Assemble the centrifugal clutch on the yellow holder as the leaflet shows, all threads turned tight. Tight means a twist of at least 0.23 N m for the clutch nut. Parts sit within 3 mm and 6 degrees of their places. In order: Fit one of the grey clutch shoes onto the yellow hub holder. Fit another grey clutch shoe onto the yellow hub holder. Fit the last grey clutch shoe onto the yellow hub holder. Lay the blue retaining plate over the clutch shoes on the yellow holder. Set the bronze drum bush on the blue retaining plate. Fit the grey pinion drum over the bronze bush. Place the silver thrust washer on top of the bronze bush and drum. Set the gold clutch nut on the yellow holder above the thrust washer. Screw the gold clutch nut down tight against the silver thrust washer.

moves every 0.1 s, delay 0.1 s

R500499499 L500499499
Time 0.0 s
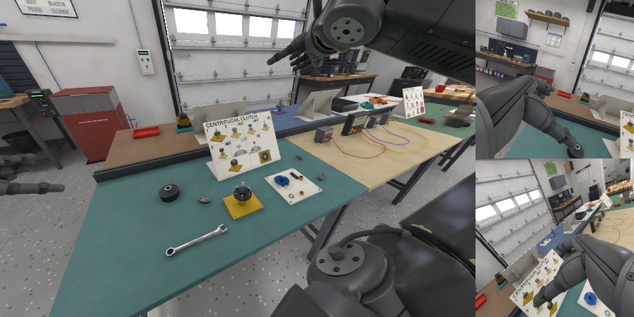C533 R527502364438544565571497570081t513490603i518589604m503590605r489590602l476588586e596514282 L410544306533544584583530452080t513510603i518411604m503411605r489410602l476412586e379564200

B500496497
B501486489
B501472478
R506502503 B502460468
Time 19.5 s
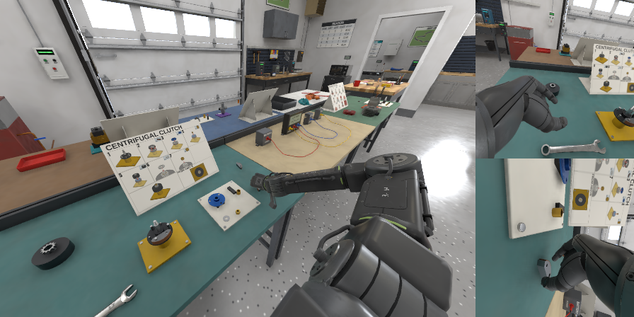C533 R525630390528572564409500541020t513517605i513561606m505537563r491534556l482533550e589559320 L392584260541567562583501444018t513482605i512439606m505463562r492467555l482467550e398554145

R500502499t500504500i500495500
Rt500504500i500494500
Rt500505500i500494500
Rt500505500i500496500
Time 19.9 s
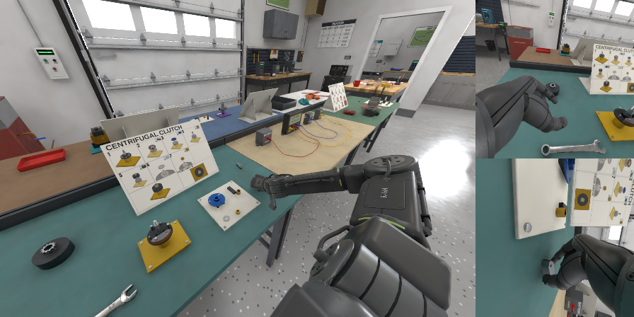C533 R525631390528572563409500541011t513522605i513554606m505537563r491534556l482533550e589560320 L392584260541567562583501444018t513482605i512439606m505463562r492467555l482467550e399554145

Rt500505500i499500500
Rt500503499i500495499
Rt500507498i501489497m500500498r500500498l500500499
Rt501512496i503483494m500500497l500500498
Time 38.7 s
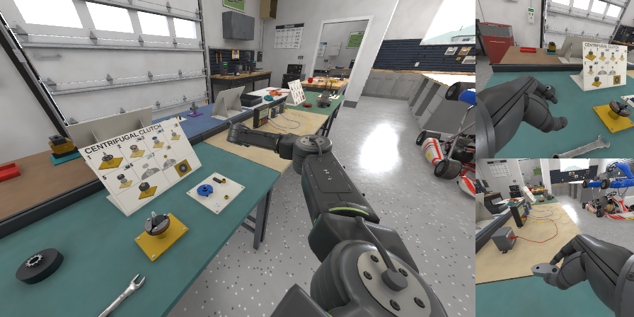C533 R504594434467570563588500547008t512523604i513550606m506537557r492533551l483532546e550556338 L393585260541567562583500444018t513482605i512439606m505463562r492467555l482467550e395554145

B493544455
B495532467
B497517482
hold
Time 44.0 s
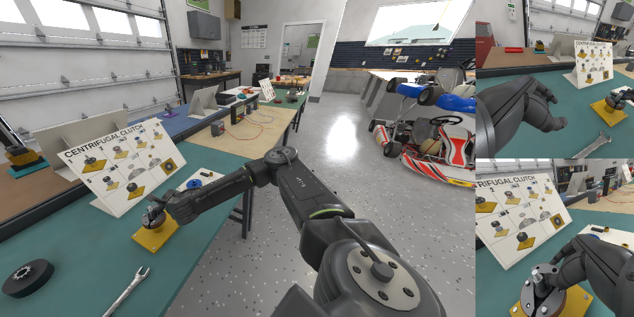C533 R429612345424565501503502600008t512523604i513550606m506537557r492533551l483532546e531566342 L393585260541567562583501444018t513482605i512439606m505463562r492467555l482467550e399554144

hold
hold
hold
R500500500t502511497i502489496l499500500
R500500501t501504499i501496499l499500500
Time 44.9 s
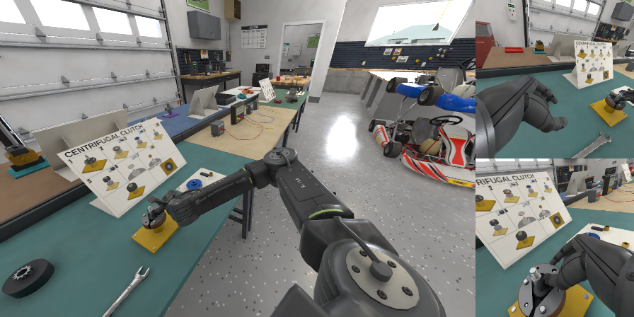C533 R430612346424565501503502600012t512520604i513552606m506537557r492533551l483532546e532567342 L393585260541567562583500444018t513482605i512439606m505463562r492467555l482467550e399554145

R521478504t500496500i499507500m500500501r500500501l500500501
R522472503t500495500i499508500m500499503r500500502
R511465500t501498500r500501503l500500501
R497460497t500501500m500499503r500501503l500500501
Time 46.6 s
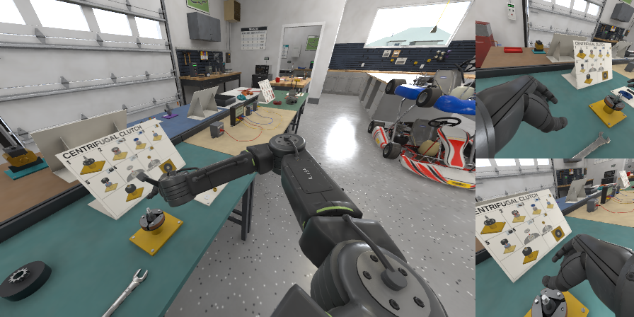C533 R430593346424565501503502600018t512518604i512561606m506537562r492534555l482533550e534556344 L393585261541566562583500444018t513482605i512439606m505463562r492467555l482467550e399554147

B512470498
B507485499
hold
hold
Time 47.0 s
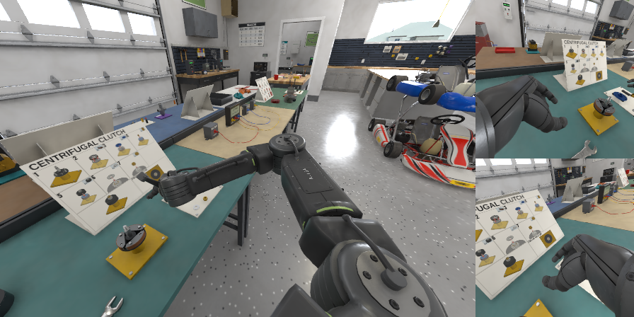C533 R429594344424565500503503600018t512518604i512561606m506537562r492534555l482533550e531556340 L392584259541567562583501444018t513482605i512439606m505463562r492467555l482467550e398553142

hold
hold
hold
hold
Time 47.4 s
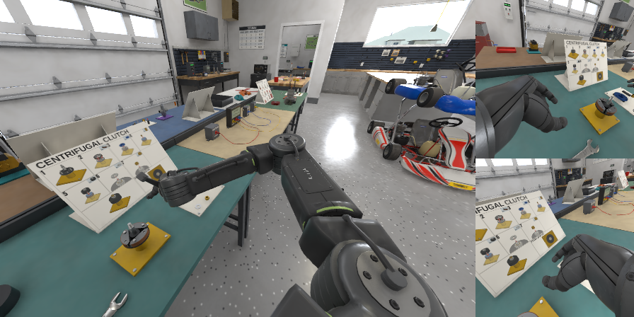C533 R429593345424565501503502600018t512518604i512561606m506537562r492534555l482533550e533556342 L393585260541567562583500444018t513482605i512439606m505463562r492467555l482467550e399554145

hold
hold
hold
hold
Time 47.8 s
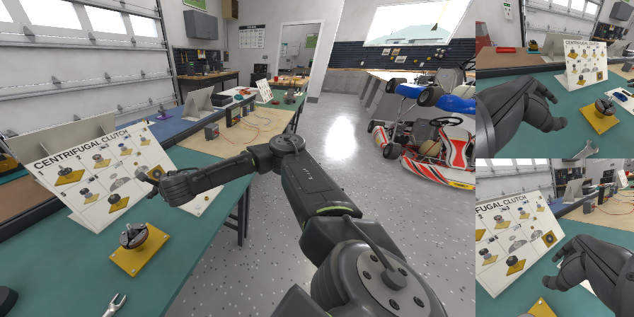C533 R429593345424565501503502600018t512518604i512561606m506537562r492534555l482533550e533556342 L393585260541567562583501444018t513482605i512439606m505463562r492467555l482467550e399554145

hold
R501500507
R502500525500500499500e508513500
R507503553500501498500e515527499
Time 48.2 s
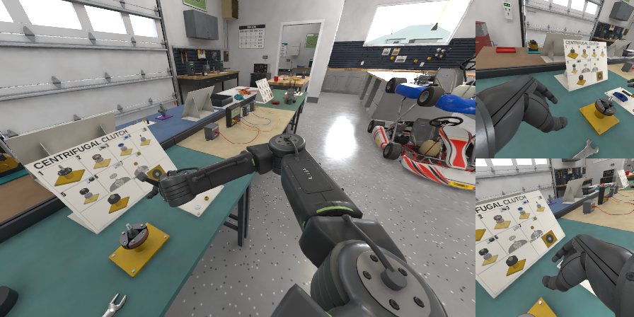C533 R429593347424566501503502600018t512518604i512561606m506537562r492534555l482533550e534557342 L393585260541567562583501444018t513482605i512439606m505463562r492467555l482467550e399554145

R517506579501502497500e524535498
R529509591501503496500e528536496
R533510580502503497500e526530495
R527507554502503498500e517520496
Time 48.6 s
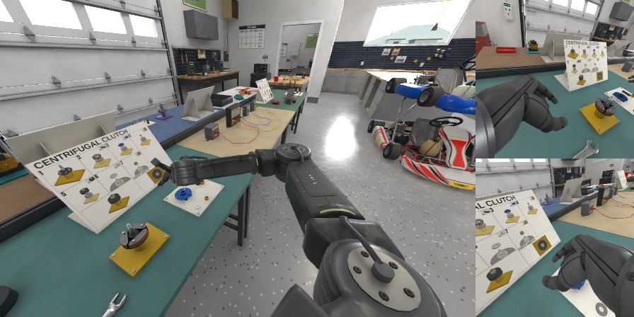C533 R433595368427568502504502600018t512518604i512561606m506537562r492534555l482533550e541567341 L393585260541567562583501444018t513482605i512439606m505463562r492467555l482467550e399554144

R516504528
hold
hold
hold
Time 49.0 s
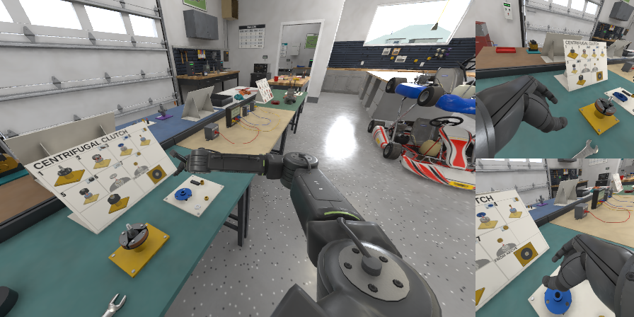C533 R439597378428569504506500600018t512518604i512561606m506537562r492534555l482533550e544570341 L393585260541567562583500444018t513482605i512439606m505463562r492467555l482467550e399554145

hold
R501510500
R501522500t500494500i500506499
R501538500t500488500i500511499
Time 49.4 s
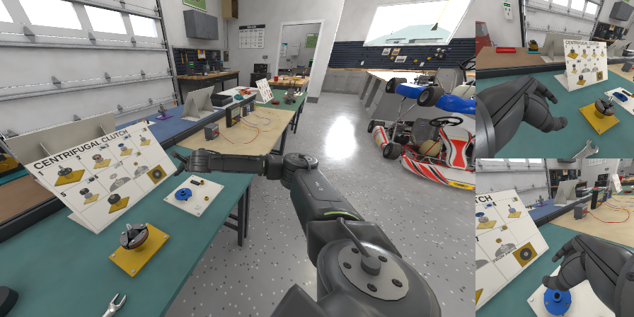C533 R438601378428569505506500600023t512515604i512564605m506537562r492534555l482533550e543571341 L393585260541567562583501444018t513482605i512439606m505463562r492467555l482467550e399554145

R502548500i500510500
R502549499
R502542499e497516496
R502528499
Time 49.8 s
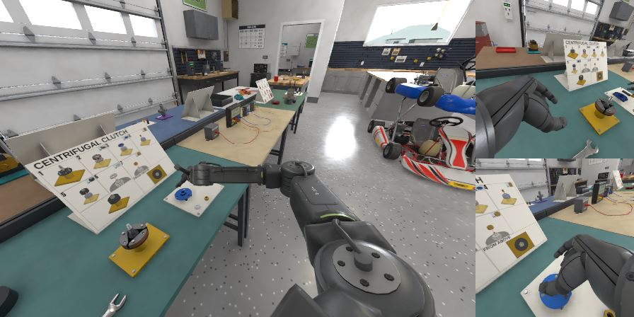C533 R439616378428569505506500600036t512506604i512572605m506537562r492534555l482533550e543578339 L393585260541567562583501444018t513482605i512439606m505463562r492467555l482467550e399554144

hold
R501505499
hold
hold
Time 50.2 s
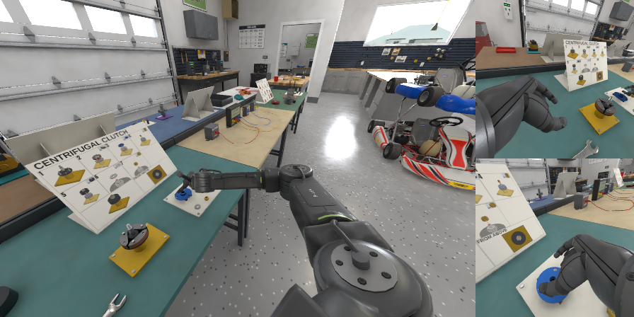C533 R439618378428569505506500600036t512506604i512572605m506537562r492534555l482533550e543579339 L393585260541567562583501444018t513482605i512439606m505463562r492467555l482467550e399554144

hold
R501508500t500504500i500498500
R501516500t500506500i500496500
R501523500
R501524500t500505500i500496500
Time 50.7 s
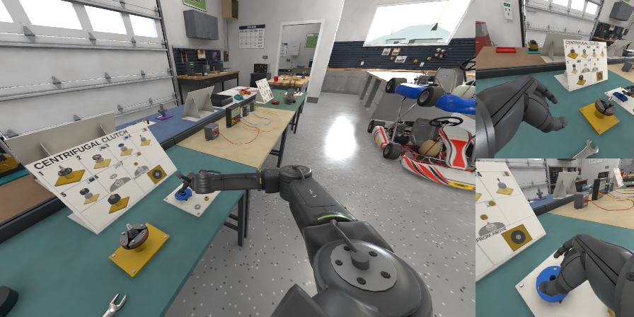C533 R439621379428569505506500600031t512510604i512570606m506537562r492534555l482533550e542581338 L393585260541567562583501444018t513482605i512439606m505463562r492467555l482467550e399554145

R501519500t500504500i500495500
R501514499t500504500i500495500
R501508500t500504500i500495500
R501505500t500504500i500494500
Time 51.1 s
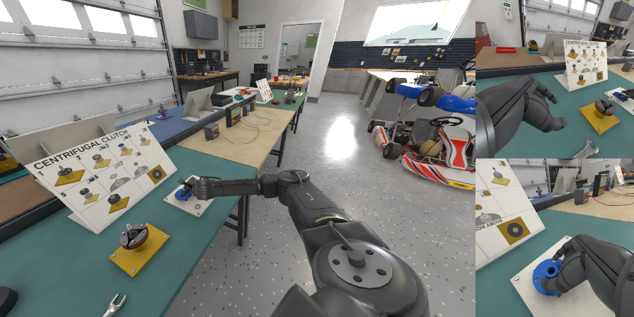C533 R439627379428569505506500600023t513515604i512564606m506537562r492534555l482533550e541583337 L393585260541567562583501444018t513482605i512439606m505463562r492467555l482467550e399554144

Rt500504500i500494500
Rt500504500i500494500
Rt500504500i500494500
Rt500504500i501494500
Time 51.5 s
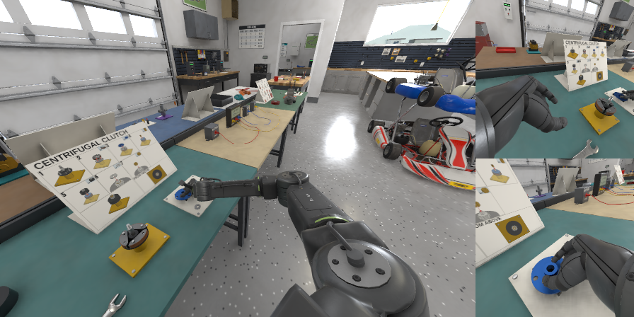C533 R439628379428569505506500600015t513519604i512557606m506537562r492534555l482533550e541584337 L393585260541567562583501444018t513482605i512439606m505463562r492467555l482467550e399554145

Rt500501500i500498499
Rt500507498i501491497r500500499
Rt501514496i502485495m500500497r500500497l501500498
Rt501510498i502490498
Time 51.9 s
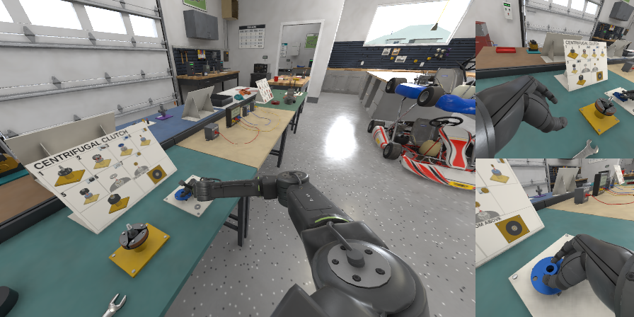C533 R439628379428569505506500600012t513521604i513554605m506537561r492534554l482533549e541584337 L393585260541567562583501444018t513482605i512439606m505463562r492467555l482467550e399554145

hold
Rm500500497r500500498l500500498
Rr500500498l501499498
hold
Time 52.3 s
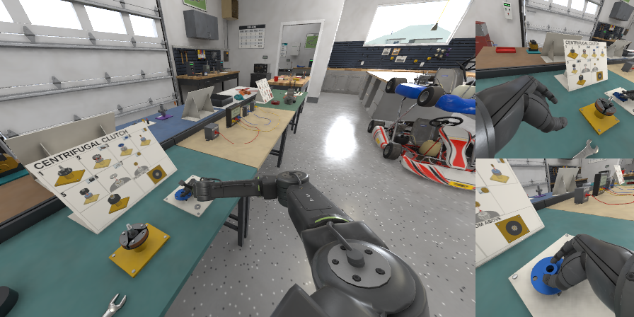C533 R439628379428569505506500600012t513521604i513555606m506537557r492534551l483532546e541584337 L393585260541567562583501444018t513482605i512439606m505463562r492467555l482467550e399554145

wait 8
R500490496500495500500
R498480491500490500500
R495471483500484500500
R492467475500479500500e508475507
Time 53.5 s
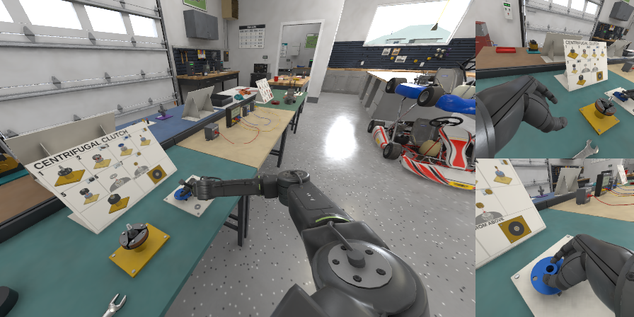C533 R438625377428569500501500600012t513521604i513555606m506537557r492534551l483532546e543581338 L393585260541567562583501444018t513482605i512439606m505463562r492467555l482467550e399554144

R489467468500476500500
R487468464500474500500
R487471462500474500500
R486472461500473501500
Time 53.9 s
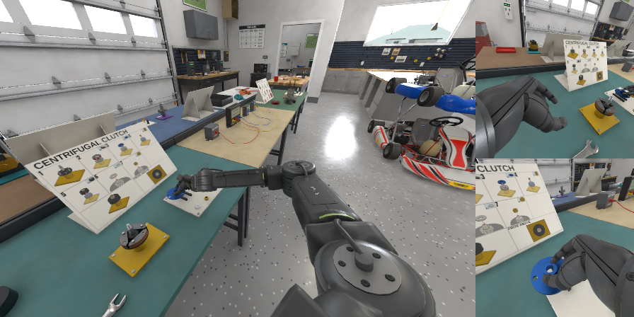C533 R435615367430570483476500597012t513521604i513555606m506537557r492534551l483532546e545573340 L393585260541567562583501444018t513482605i512439606m505463562r492467555l482467550e399554144

R486473460500473501500
R485473460500473501500
R485473460500473500500
R485473460500473500500
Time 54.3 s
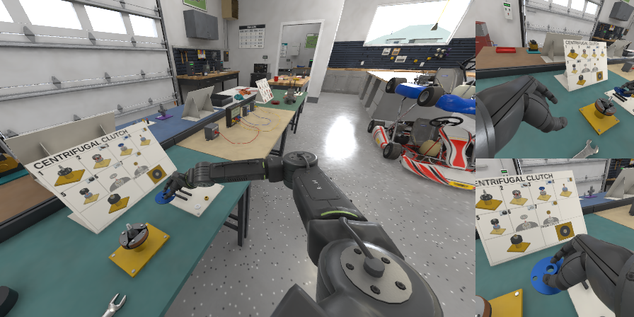C533 R430606353439569462447500585012t513521604i513555606m506537557r492534551l483532546e543566341 L393585260541567562583501444018t513482605i512439606m505463562r492467555l482467550e399554144

R485473460500473500500
R485473460500473500500
R484474459500473500500
R484475459499473501500
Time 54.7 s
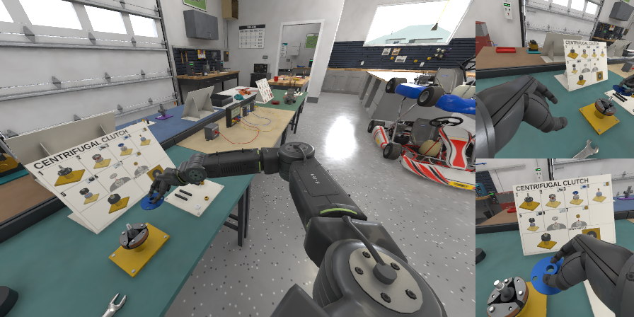C533 R426599342451570448428500569012t513521604i513555606m506537557r492534551l483532546e538561342 L393585260541567562583501444018t513482605i512439606m505463562r492467555l482467550e399554145

R485478460499473501500
R486483463499473501500
R487493466500473500500e470511497
R488502470500474501500e467513496
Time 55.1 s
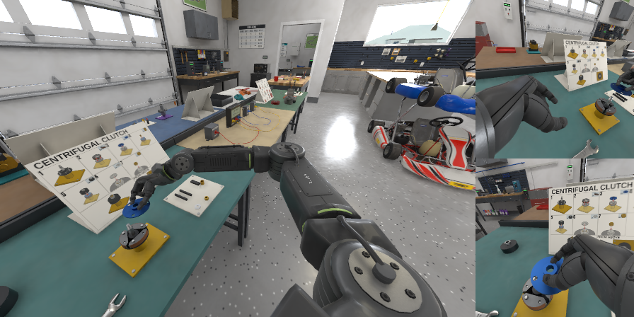C533 R421593328470569435409500542012t513521604i513555606m506537557r492534551l483532546e530564342 L393585260541567562583501444018t513482605i512439606m505463562r492467555l482467550e399554145

R491512477500478501500e471516495
R495518485499482501500
R498515492
hold
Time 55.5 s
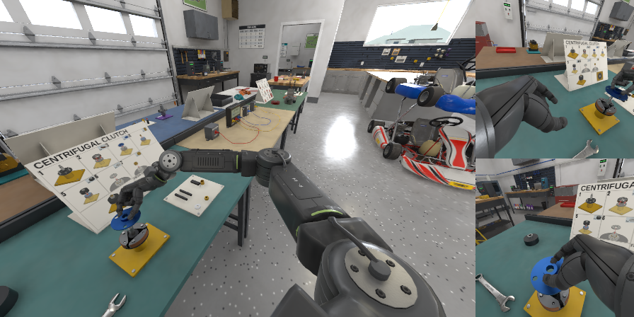C533 R419597322484569429402500522012t513521604i513555606m506537557r492534551l483532546e523569340 L393585260541567562583501444018t513482605i512439606m505463562r492467555l482467550e399554144

R501504498500498500500
hold
hold
R501499500
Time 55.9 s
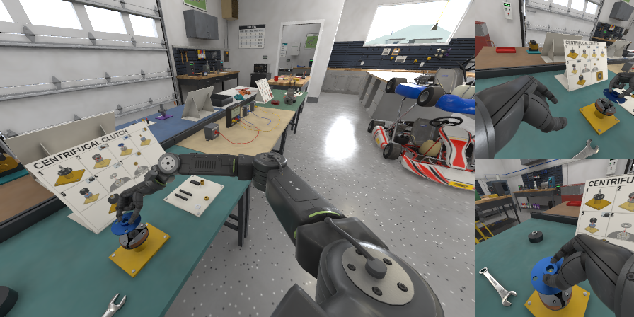C533 R418598322485569429402500520012t513521604i513555606m506537557r492534551l483532546e522569340 L393585260541567562583501444018t513482605i512439606m505463562r492467555l482467550e399554144

R501499500
R500502501500499500500
R500506501500499499500
R500510501
R500513501
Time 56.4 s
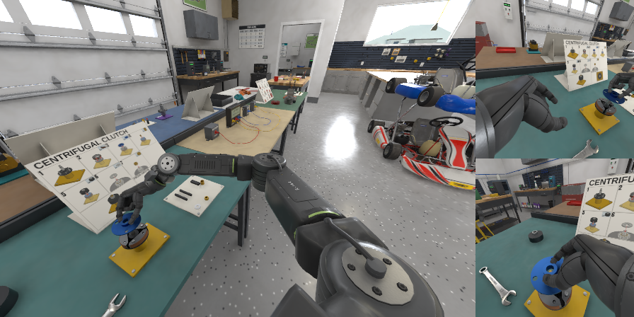C533 R418600322486569429402501519012t513521604i513555606m506537557r492534551l483532546e521570340 L393585260541567562583501444018t513482605i512439606m505463562r492467555l482467550e399554144

R501515500
R501516500
R501516500
R501516500
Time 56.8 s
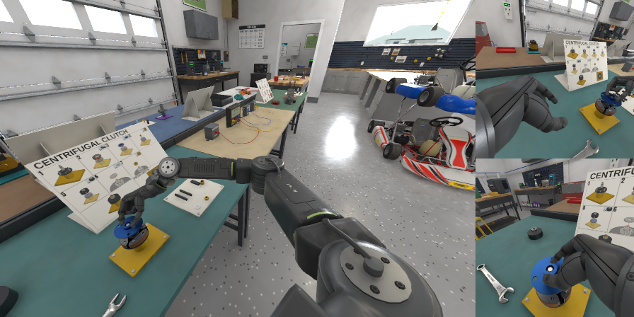C533 R418604322487569429402501519012t513521604i513555606m506537557r492534551l483532546e521573339 L393585260541567562583501444018t513482605i512439606m505463562r492467555l482467550e399554144

R501515499
R501514499
R501512499
R501511500
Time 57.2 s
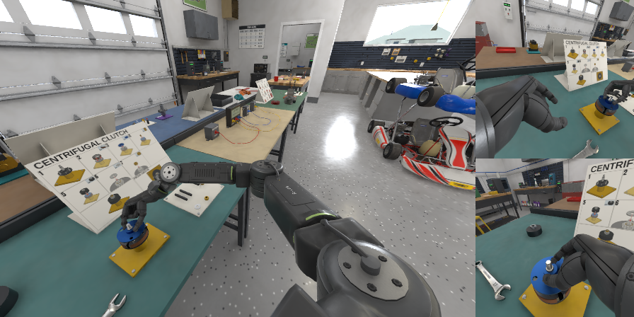C533 R418609322487569429402501519012t513521604i513555606m506537557r492534551l483532546e520576338 L393585260541567562583501444018t513482605i512439606m505463562r492467555l482467550e399554144

hold
hold
hold
hold
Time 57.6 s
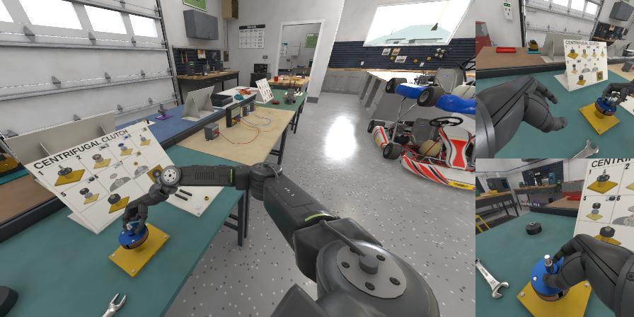C533 R418611322487569429402501519012t513520604i513554606m506537557r492534551l483532546e520577338 L393585260541567562583501444018t513482605i512439606m505463562r492467555l482467550e399554144

hold
hold
R502499500
hold
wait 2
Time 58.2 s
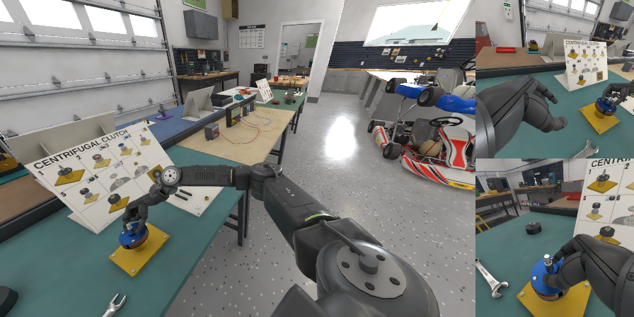C533 R418611323487569429402501519012t513521604i513554606m506537557r492534551l483532546e520577338 L393585260541567562583501444018t513482605i512439606m505463562r492467555l482467550e399554144

R502500500t501507498i501493498l499500500
R502501500t500502500i500498500l499500500
Rt500499500i500501500l501500500
R501499500t500499500i500501500l501500500
R501490499t500498500i500502500
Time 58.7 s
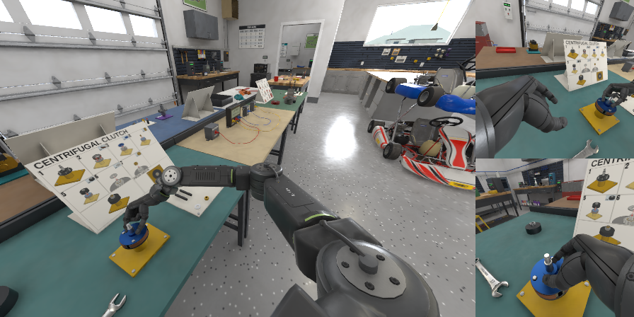C533 R418612323487569429402501519014t513519605i513556606m506537557r492534551l483532546e521577338 L393585260541567562583501444018t513482605i512439606m505463562r492467555l482467550e399554144

R501479499t500498500i500502500
R501468500t500495500i500507500m500500501r500500501l500500501e500483504
R502462502t500493500i500509499m500500503r500500502l500500502e500478505
R507464512t500496500m500500504r500500503l500500502
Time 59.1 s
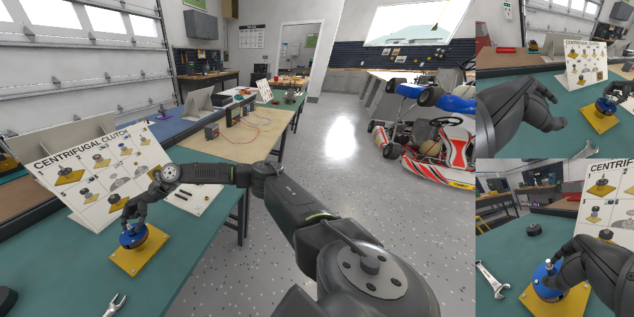C533 R418604323487569429402501519023t513514605i513563606m506537558r492534552l483532547e521573339 L393585260541567562583501444018t513482605i512439606m505463562r492467555l482467550e399554144

R512469522m500500504l500501502
R516478528i499501500l500501502
R515485527r499500502
R511492519
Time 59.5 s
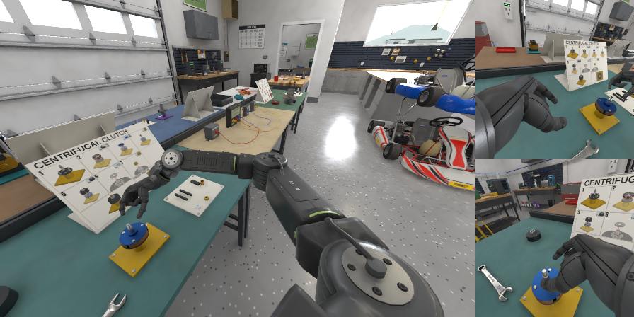C533 R421597329486569429402501520026t513513604i513566605m506537562r492534554l482533549e523569340 L393585260541567562583501444018t513482605i512439606m505463562r492467555l482467550e399554144

Rr500500501l500500501
hold
hold
hold
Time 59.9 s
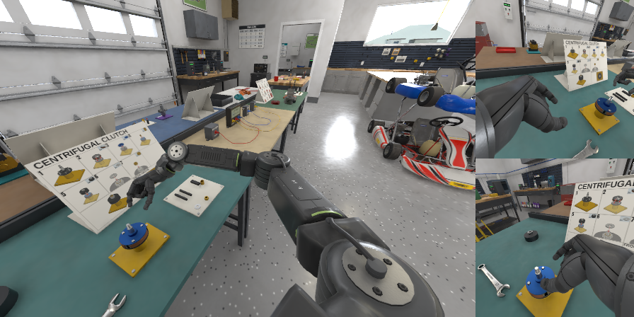C533 R423595333487569429402501519026t513513605i512566605m506537562r492534555l482533550e524569340 L393585260541567562583501444018t513482605i512439606m505463562r492467555l482467550e399554144

hold
Rt500498501i501503501m499500504
Rt500491501i503510501m499502518
Rt500483500i505518500m498519536
Rt500481498i505518499m500546537
Rt500486498i505510499m500545523
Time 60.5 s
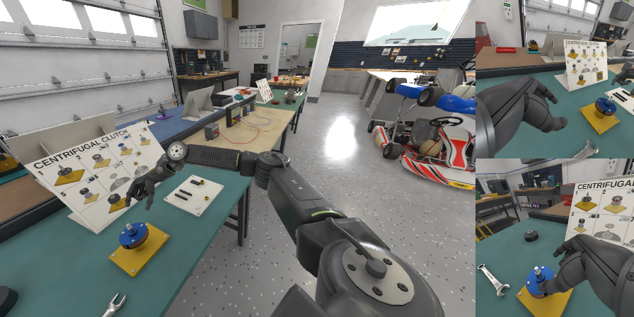C533 R423595333487569429402501519050t513500605i516581606m504546592r492534555l482533550e524569340 L393585260541567562583501444018t513482605i512439606m505463562r492467555l482467550e399554144

Rt500492498i503505498m502531506
Rm501515499
Ri500502499m501507499
Ri500501500
